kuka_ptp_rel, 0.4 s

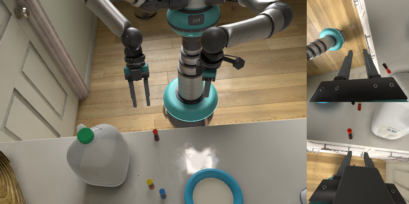R joints -24 130 21 123 87 -44 60, 448 -242 102, 55 1 -84, 3 -100 1, 36. L joints 104 12 -83 76 101 -103 -38, 436 -11 133, 0 0 -100, 97 -23 0, 31. Torso joints 193. Camera 934 -143 853, -54 -6 -84, 4 99 -10

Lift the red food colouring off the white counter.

R: PTP_REL {A1 -14.90, A2 0.85, A3 7.21, A4 1.32, A5 -36.61, A6 0.28, A7 29.62}
L: PTP_REL {A1 -1.08, A2 -0.14, A3 1.44, A4 0.09, A5 -1.34, A6 -0.98, A7 -41.55}
SET_torso({t1 1.3})
